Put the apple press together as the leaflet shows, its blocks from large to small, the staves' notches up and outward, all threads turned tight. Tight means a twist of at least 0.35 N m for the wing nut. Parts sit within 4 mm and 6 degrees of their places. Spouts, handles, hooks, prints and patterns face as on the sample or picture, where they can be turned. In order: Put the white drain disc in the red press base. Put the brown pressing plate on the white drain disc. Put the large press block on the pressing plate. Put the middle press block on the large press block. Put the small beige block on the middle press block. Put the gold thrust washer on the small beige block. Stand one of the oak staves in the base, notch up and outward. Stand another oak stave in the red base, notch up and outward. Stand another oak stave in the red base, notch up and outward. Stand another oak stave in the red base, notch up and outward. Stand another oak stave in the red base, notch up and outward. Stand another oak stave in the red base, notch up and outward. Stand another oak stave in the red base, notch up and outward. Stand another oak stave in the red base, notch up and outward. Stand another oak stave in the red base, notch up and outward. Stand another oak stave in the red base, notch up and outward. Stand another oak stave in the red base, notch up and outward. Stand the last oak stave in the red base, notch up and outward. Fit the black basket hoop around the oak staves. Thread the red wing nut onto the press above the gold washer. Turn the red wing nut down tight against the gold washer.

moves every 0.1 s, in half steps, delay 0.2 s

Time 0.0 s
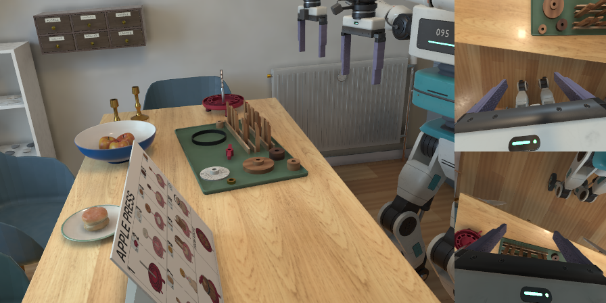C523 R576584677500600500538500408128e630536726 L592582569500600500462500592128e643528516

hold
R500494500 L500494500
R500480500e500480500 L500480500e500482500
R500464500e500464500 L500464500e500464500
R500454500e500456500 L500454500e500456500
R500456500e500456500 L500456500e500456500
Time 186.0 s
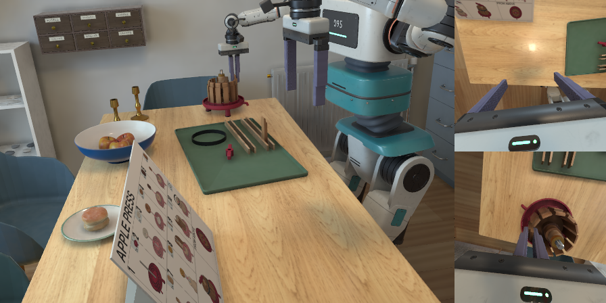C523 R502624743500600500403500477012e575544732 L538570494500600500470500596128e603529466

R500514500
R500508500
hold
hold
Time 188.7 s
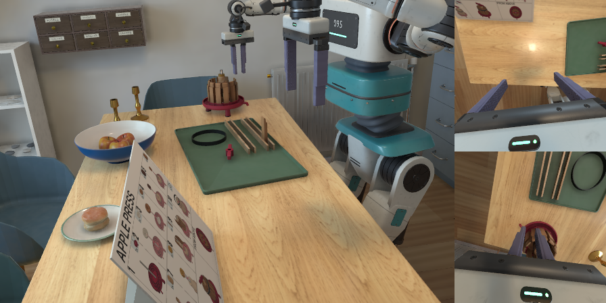C523 R507608716500600501404500471026e581542732 L538570494500600500470500596128e603529466

R524522377498492499500
R524522377497492500500
R526520378497492500500
R524518377498492499500
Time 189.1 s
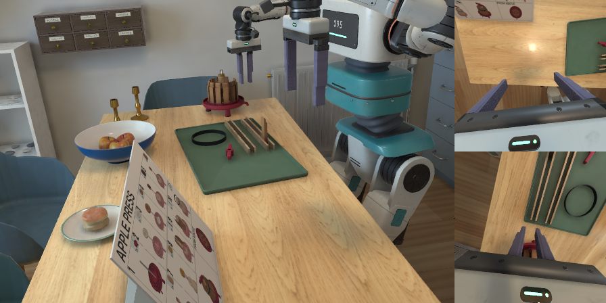C523 R513612690500600501406500465026e574544732 L538570494500600500470500596128e602529466

R524520377498492499500
R525520380498494499500
R525520380498494499500
R523522382497492500500
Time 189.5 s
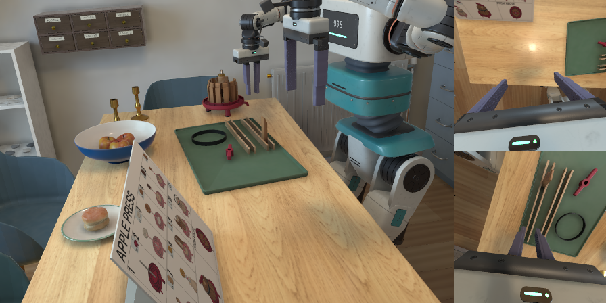C523 R518617663500600501409500459026e556549727 L538570494500600500470500596128e602529466

R523524392497492500500e406532422
R521524407e423526426
R513520437498498499500
R507518465498498499500
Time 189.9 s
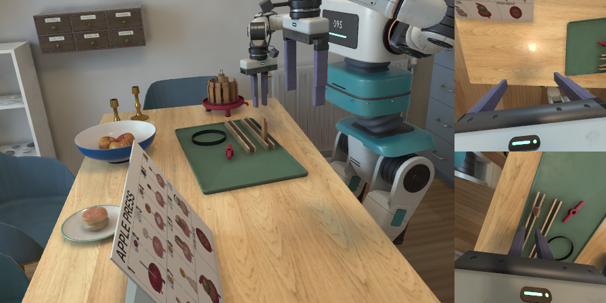C523 R523622638500600501411500455026e533557712 L538570494500600500470500596128e602529466

R501510486
hold
R500500500
hold
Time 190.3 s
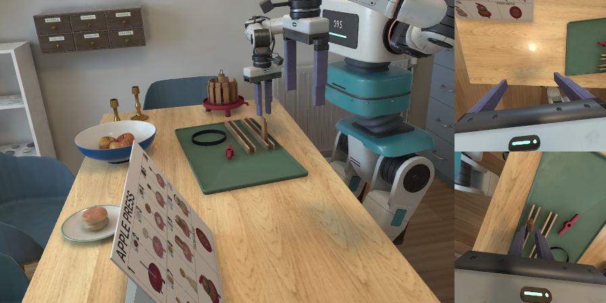C523 R525625628500600500411500454026e526561703 L538570494500600500471500596128e602529466

hold
hold
hold
R500504500500508500500
R500510500500518500500
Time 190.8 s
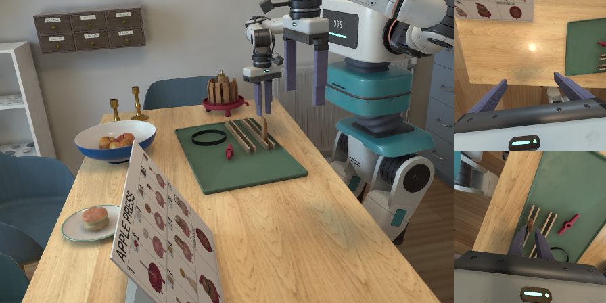C523 R525625628500600500411500454026e526561703 L538570494500600500470500596128e603529466

R500532500500518500500
R500552500500512500500
R500552500
R500540500
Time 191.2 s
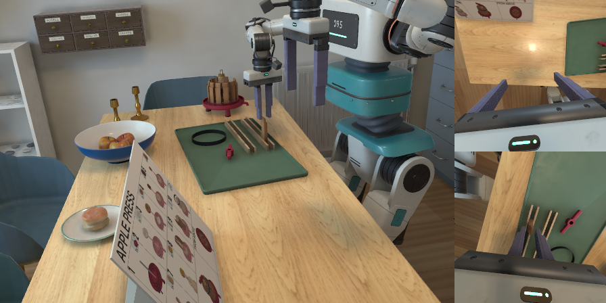C523 R525630628500600500407500463026e526562704 L538570494500600500470500596128e603529466

R500522500
hold
hold
R500498500500500500474
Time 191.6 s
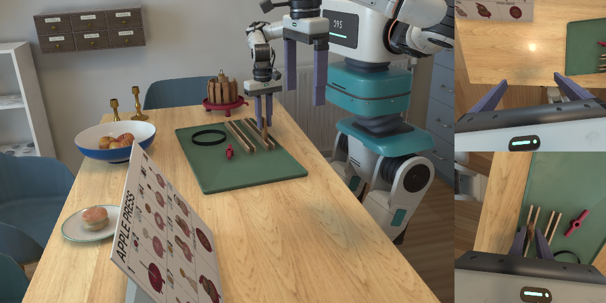C523 R525637628500600500407500464026e527566703 L538570494500600500470500596128e603529466

hold
hold
hold
hold
hold
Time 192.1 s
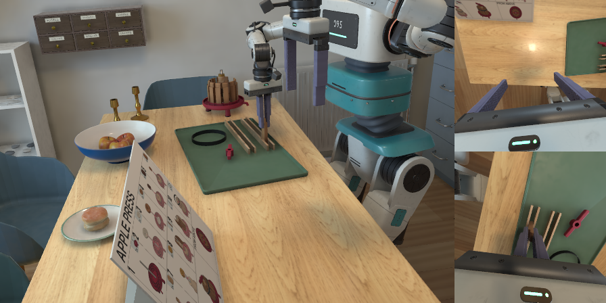C523 R525637628500600500407500464012e527566703 L538570494500600500470500596128e603529466

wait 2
R500486500
R499466502
R497434508
R494412521
R488410554500494500500
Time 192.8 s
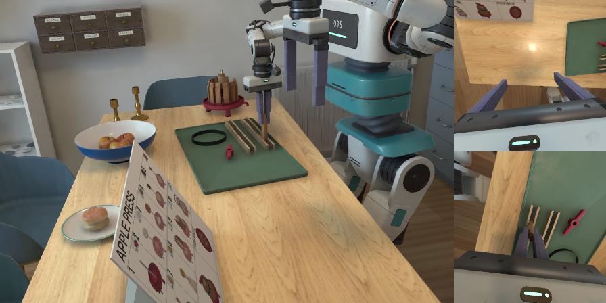C523 R525632629500600500407500464012e527564704 L538570494500600500470500596128e602529466

R482422589500490500500
R477440611500490500500
R474454622503490500500
R472462625503490500500
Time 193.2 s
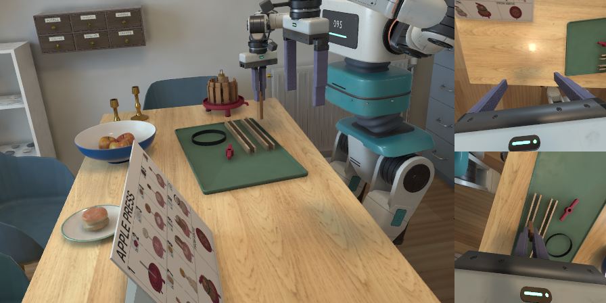C523 R522615640500600499408499461012e535555714 L538570493500600500471500596128e603529466

R472466625503488500500
R472468625502488501500
R472468625502488501500e582488525
R472468625502488501500
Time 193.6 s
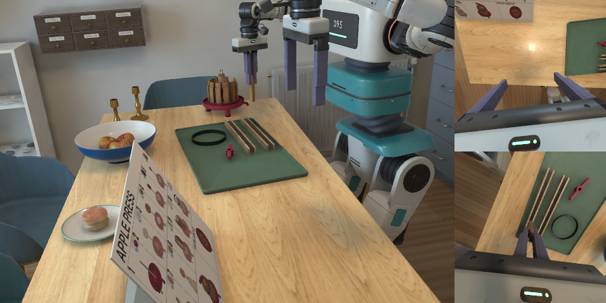C523 R516605670500600499412500453012e559547728 L538570494500600500470500596128e603529466

R470468624503488500500
R470468624503488500500
R472468625503488500500
R471468626503488500500
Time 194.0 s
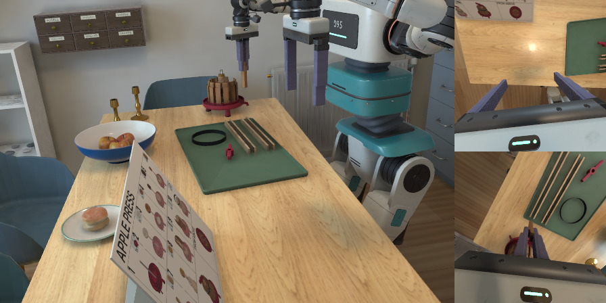C523 R510598697500600499416499445012e575545732 L538570494500600500470500596128e603529466

R469470625502488501500
R469472625502488501500e481506498
R471480626504488501500e470512497
R470502621504488501500
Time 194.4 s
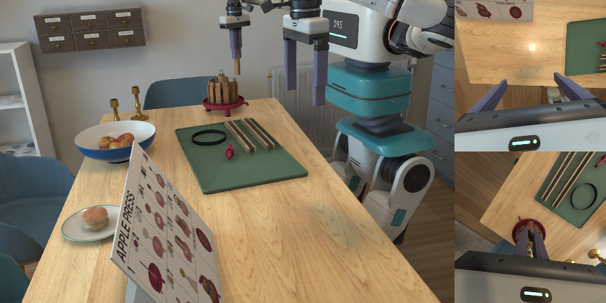C523 R504591724500600498421499438012e577544732 L538570494500600500471500596128e603529466

R471532609503488500500
R482578569
R491614528
R496620505504498501500
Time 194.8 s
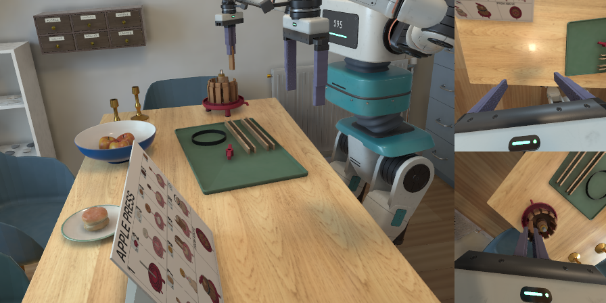C523 R499594749500600498427498432012e570545731 L538570494500600500470500596128e603529466

R498608499
R500578497
R500548497
R498522499
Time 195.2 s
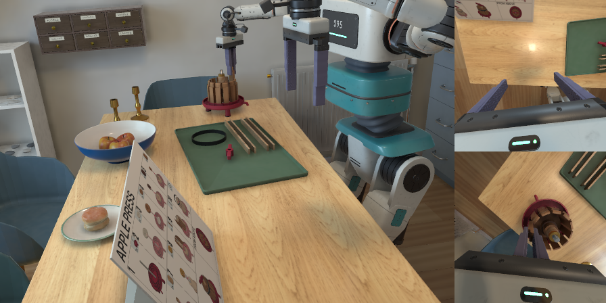C523 R498618751500600500427500431012e571545731 L538570494500600500470500596128e603529466

hold
hold
hold
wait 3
R501506498
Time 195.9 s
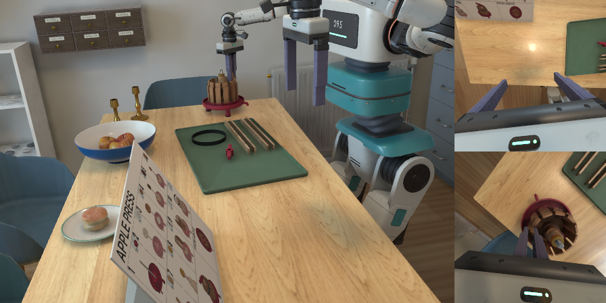C523 R498622750499600500427499431012e570545731 L538570494500600500470500596128e603529466

R500512497501502498500
R500518500
R500520500
R500522500
R500518500
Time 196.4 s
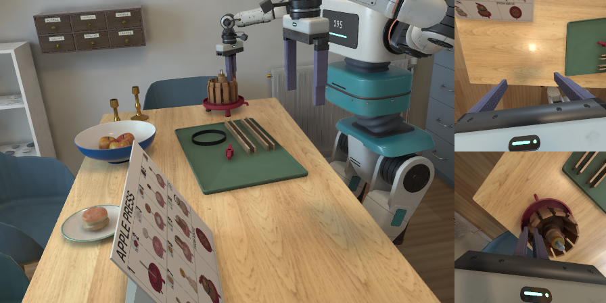C523 R498625750500600500427500432012e570545731 L538570494500600500471500596128e603529466

hold
hold
hold
R500502500500500500511
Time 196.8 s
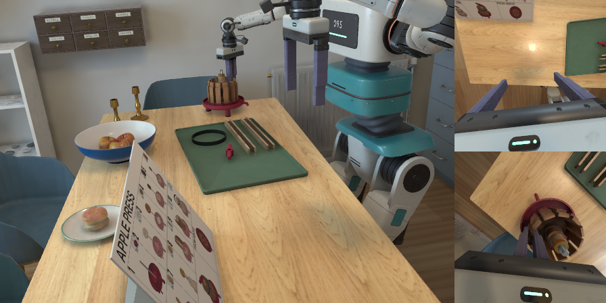C523 R498628750500600500427500432012e569545731 L538570494500600500471500596128e603529466

hold
hold
hold
hold
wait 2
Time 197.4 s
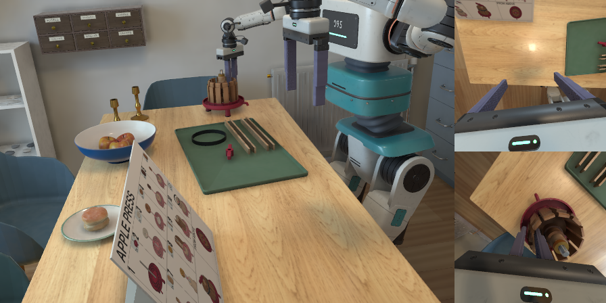C523 R498628750500600500427501432023e569545731 L538570494500600500471500596128e603529466

hold
hold
hold
hold
hold
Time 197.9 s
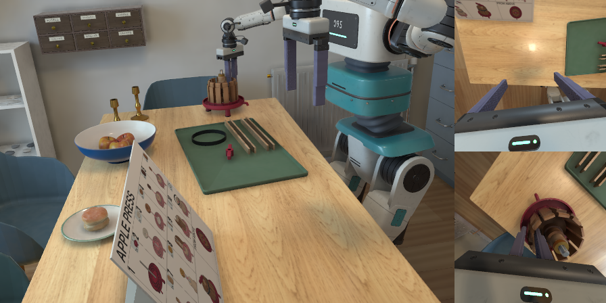C523 R498628750500600500427500432023e569545731 L538570494500600500470500596128e603529466

hold
R500484500
R500464500
R500434500
R501412493
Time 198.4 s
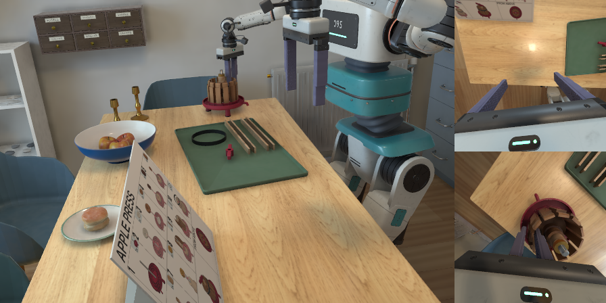C523 R498627750500600500427500432023e569545731 L538570494500600500470500596128e603529466

R496416459e510506503
R491440420500502500497e504508501
R485480392
R482516380498502499500
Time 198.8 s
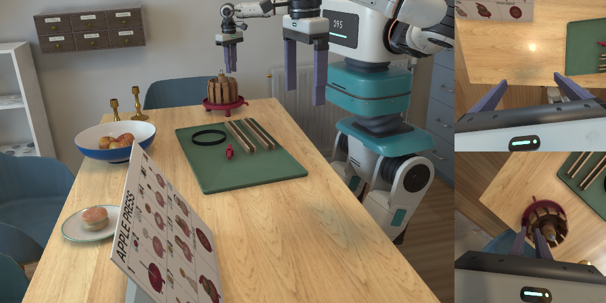C523 R498611747500600500427500432023e572545731 L538570494500600500471500596128e602529466

R477536376
R476542378497504500500
R472546380
R468546382497504500500
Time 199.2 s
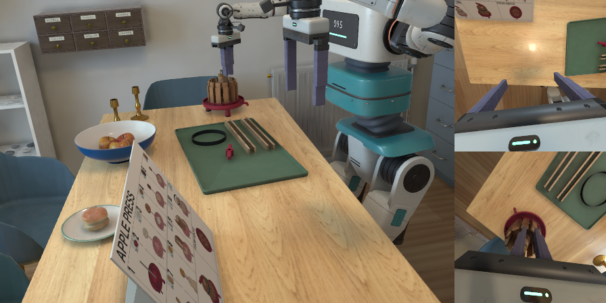C523 R494610725500600501426501433020e568546730 L538570494500600500470500596128e602529466

R463544381
R461544384498502499500
R457544386500502500500
R454544386499504502500
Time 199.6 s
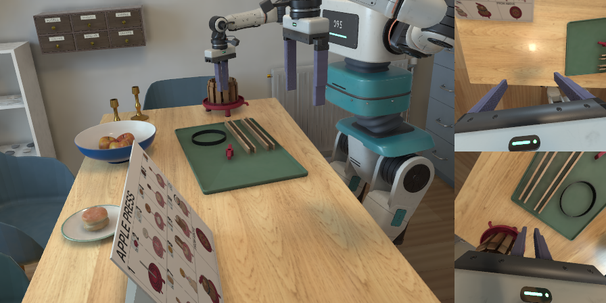C523 R487621696500600500424500435020e555549726 L538570494500600500471500596128e602529466

R451544386e420526440
R447544388499502502500
R442544392499502502500
R444546396499504502500
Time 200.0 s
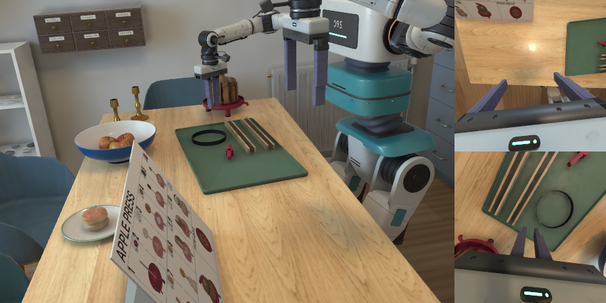C523 R477631671501600500422500437020e537556715 L538570494500600500471500596128e602529466

R445544404
R450542418
R464536445499502502500
R479526471
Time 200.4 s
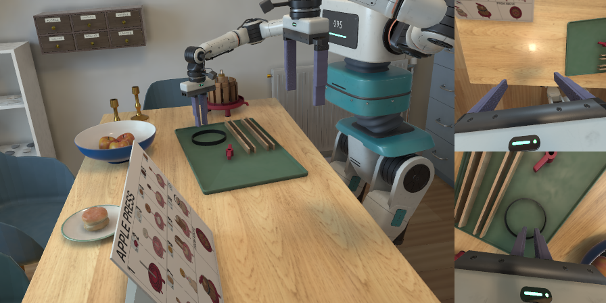C523 R464641648500600500421500439020e521563696 L538570494500600500471500596128e602529466

R490514490
hold
hold
hold
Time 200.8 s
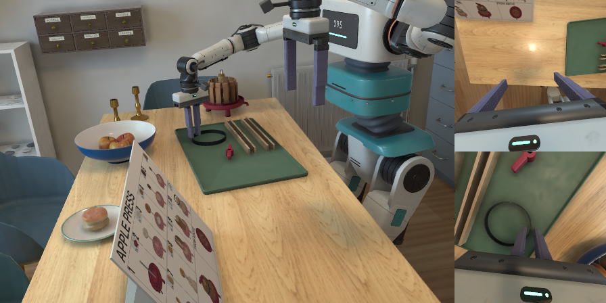C523 R459647640500600499420500439020e517566687 L538570494500600500471500596128e602529466

hold
hold
hold
R500510500
R500518503503500500500
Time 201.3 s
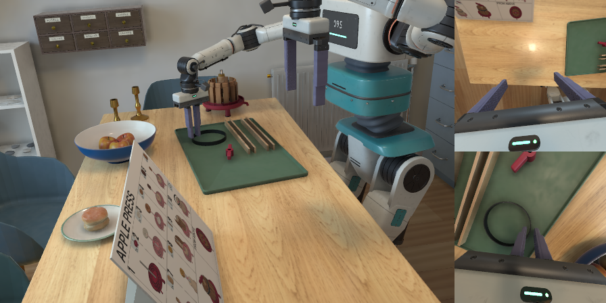C523 R459647640500600499420499439020e517566687 L538570494500600500471500596128e602529466

R499524502
R499522502
R502514501
hold
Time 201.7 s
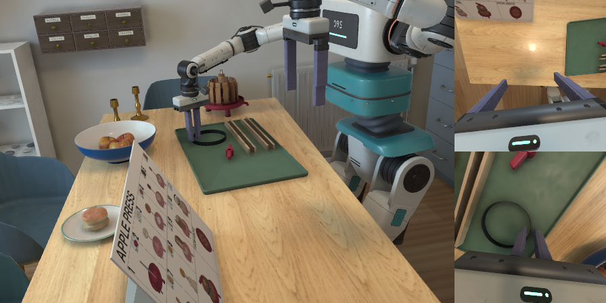C523 R459651640500600500420500439020e517568686 L538570494500600500470500596128e602529466

hold
R500500500500500500480
hold
hold
hold
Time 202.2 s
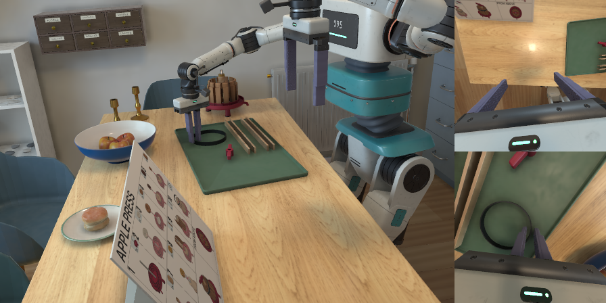C523 R459652640500600500420500439020e517568686 L538570494500600500470500596128e602529466

hold
hold
R498484499
R498464499
R500434500
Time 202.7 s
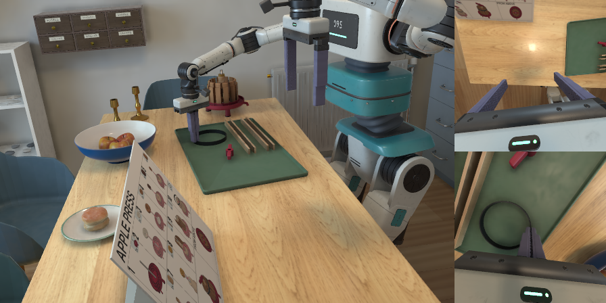C523 R459652640500600500420500439003e517568686 L538570494500600500470500596128e602529466

R501408506
R504394528
R508398555
R514414584498502499500
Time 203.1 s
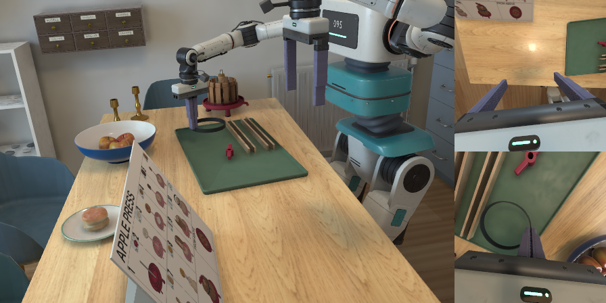C523 R459639641499600500420500439003e517563688 L538570494500600500470500596128e602529466

R518432605498504499500
R518446615
R517454619501504498500
R518458620
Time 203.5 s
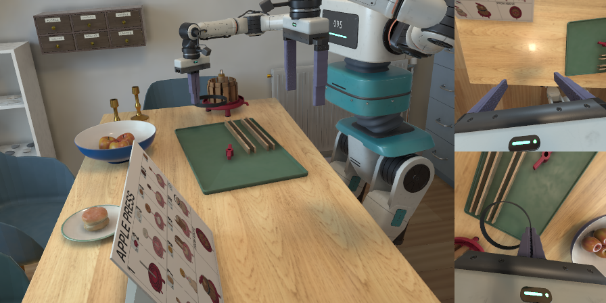C523 R462618661499600499419499441003e523555701 L538570494500600500471500596128e602529466

R518458620502504501500
R518458620
R518458620500504500500
R518460620500504500500
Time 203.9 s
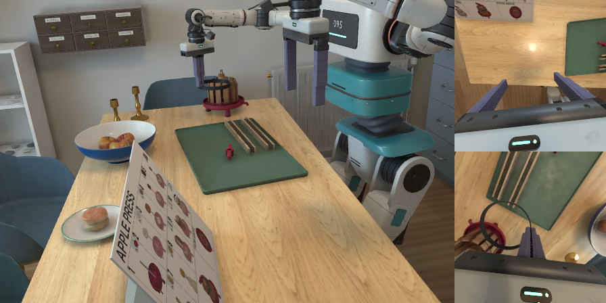C523 R466610684499600499418499443003e535551714 L538570494500600500470500596128e603529466

R517464622
R519474623502504501500
R520490619
R515526592500504500500
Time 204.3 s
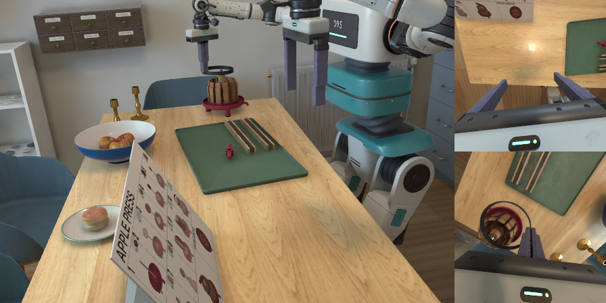C523 R470601713498600498417497444003e544549721 L538570494500600500470500596128e603529466

R509560557
R502562527
R499542507
R501520498
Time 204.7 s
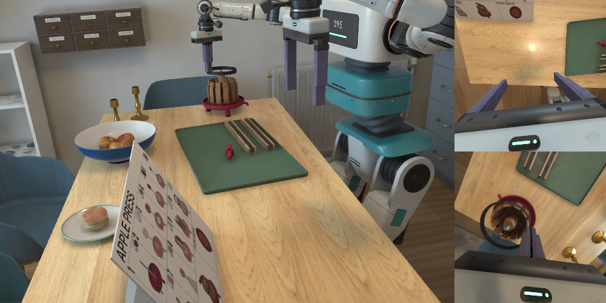C523 R473608731498600498416497446003e549549723 L538570494500600500470500596128e603529466

hold
hold
hold
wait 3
R498504499500500503500
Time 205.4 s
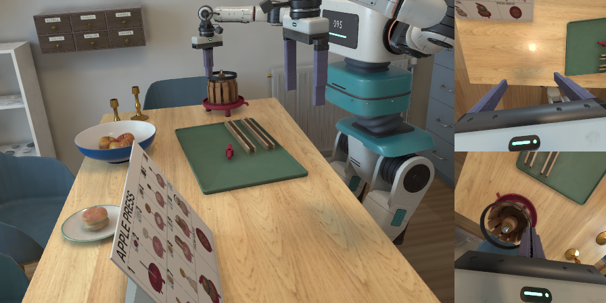C523 R473612731498600498416497446003e549550724 L538570494500600500470500596128e602529466

R498508499
R500512500500500503500
R500514500
R500514500
R500514500500500500500
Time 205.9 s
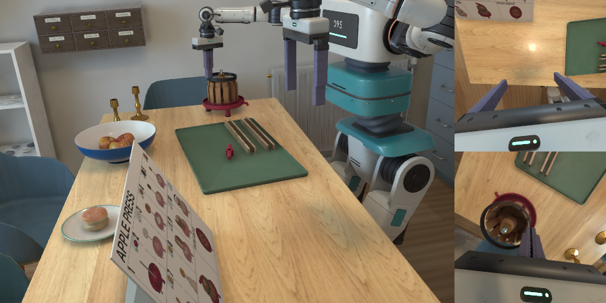C523 R473614731496600498416495446003e551550724 L538570494500600500471500596128e602529466

R500514500
R500512500
hold
hold
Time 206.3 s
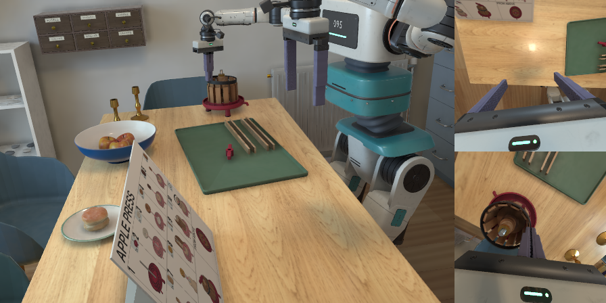C523 R473617731495600498416495446003e551550724 L538570494500600500471500596128e602529466

hold
hold
hold
R500500500500500500511
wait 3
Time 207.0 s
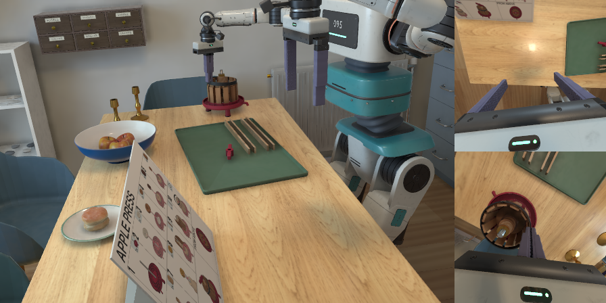C523 R473618731495600498416495446003e551550724 L538570494500600500470500596128e602529466

hold
hold
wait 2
R502490491500502500500
R504480475500504500500
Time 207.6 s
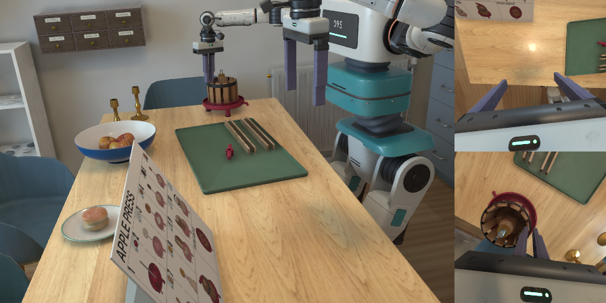C523 R473618731495600498416495446014e551550724 L538570494500600500471500596128e602529466

R510484445500508500500
R514498413501512498535
R519512391501516498500
R520524379500518497500
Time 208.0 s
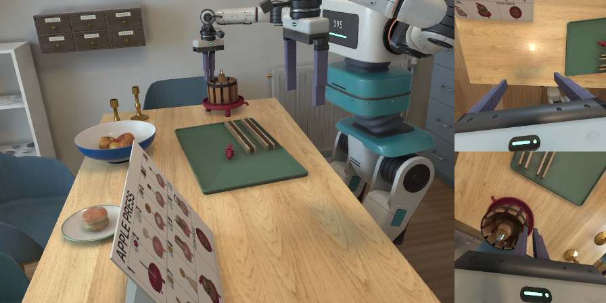C523 R474615725495600498414495449014e552550725 L538570494500600500470500596128e602529466

R521530375498518496500
R521532375497518498500e474506488
R521532375498518499500e465506483
R521532375498518499500e457512474
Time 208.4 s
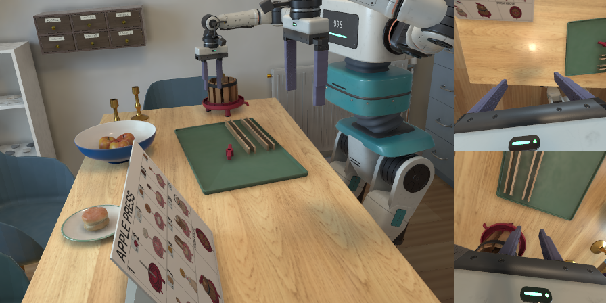C523 R478619699496600500408497460049e551551724 L538570494500600500470500596128e602529466

R519532373498518499500e449514468
R520534376498520499500e443518459
R520532376500520497500
R520532376500518497500
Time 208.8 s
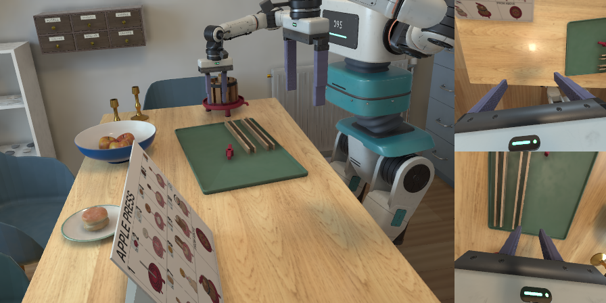C523 R482627672497600500404497473049e542553719 L538570494500600500470500596128e602529466

R520532376498518499500
R520534376498518499500
R521534375498518499500
R520534376498518499500
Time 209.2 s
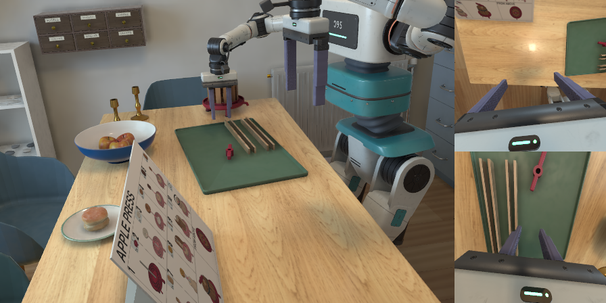C523 R486633648498600501401499485049e528559706 L538570494500600500471500596128e602529466

R518534388498516499500
R516534404497514500500
R510530435497510500500
R507524462497506500500e492510468
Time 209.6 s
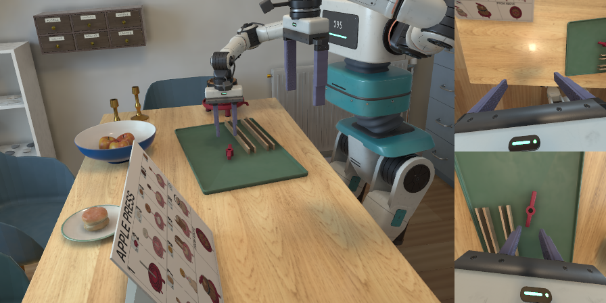C523 R490641618500600501400500500049e517566687 L538570494500600500470500596128e602529466

R502512484
hold
R500500500500500500500
hold
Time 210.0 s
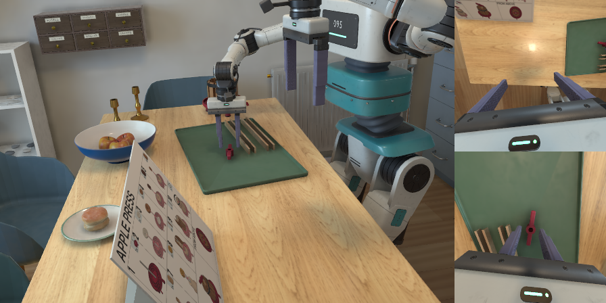C523 R492646608500600500400500505049e514569679 L538570494500600500471500596128e602529466

hold
hold
hold
R499512502
R499526502
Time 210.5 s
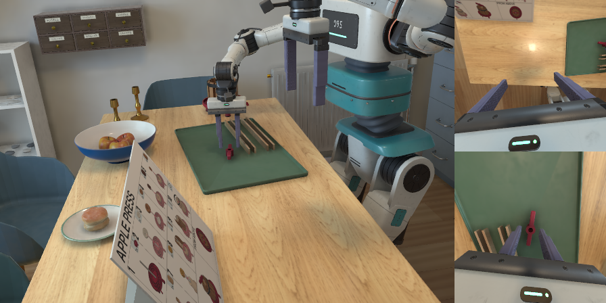C523 R492646608500600500400500505049e514569679 L538570494500600500471500596128e603529466

R500532500
R500530500
R498518499
hold
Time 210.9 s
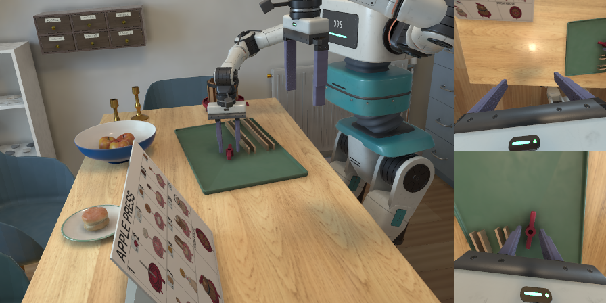C523 R492651609500600500400500505049e515571679 L538570494500600500470500596128e603529466

hold
R502500501500500500460
R502500501500500500460
R500500500500500500460
hold
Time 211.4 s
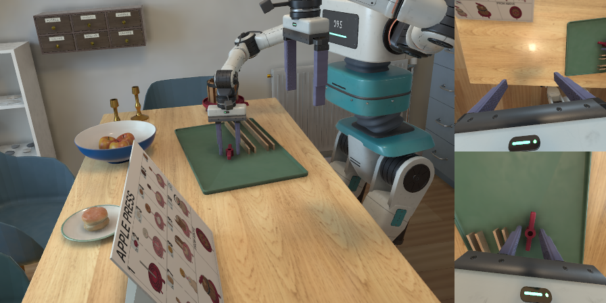C523 R492653608500600500400500505049e515572678 L538570494500600500470500596128e603529466

R500500500500500500460
R500500500500500500473
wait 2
R500486500
R499468502
